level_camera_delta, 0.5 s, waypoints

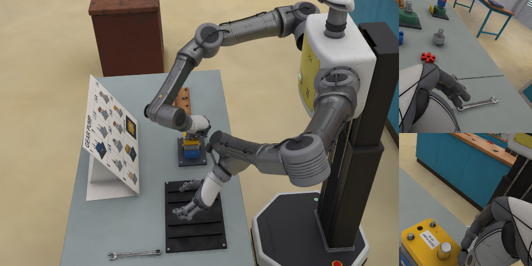R -50 1161 1296, -8 96 25, 89 -4 45, 0, tips 18 40 122, 20 62 124, 7 49 68, -11 47 60. L -98 1122 950, -78 59 23, 13 -21 97, 68, tips 12 -9 134, 26 -93 135, 7 -93 135, -11 -44 71. Base. Camera 1279, -2 66 75, 100 3 0

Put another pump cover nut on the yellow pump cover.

R499501499510586503500t500505499i500495498m500500500r500500500 L500500500500500500501t500500500i500500500m500499500r500500499
